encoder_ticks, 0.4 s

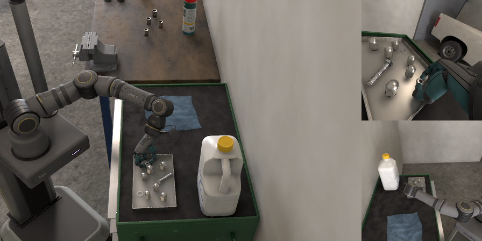R joints -77 77 -87 68 35 93 123, 492 199 5, 34 -12 -93, -32 -95 0, 6, tips 15 25 90, 15 50 92, 5 36 57. Torso joints 537. Camera 1107 -408 1099, -44 56 -71, 76 65 4
1168,2924,1057,2824,2445,3105,3446,6,15,25,90,15,50,92,5,36,57,537

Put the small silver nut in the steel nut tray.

1164,2925,1058,2831,2446,3099,3444,11,14,21,91,15,54,91,5,36,58,537
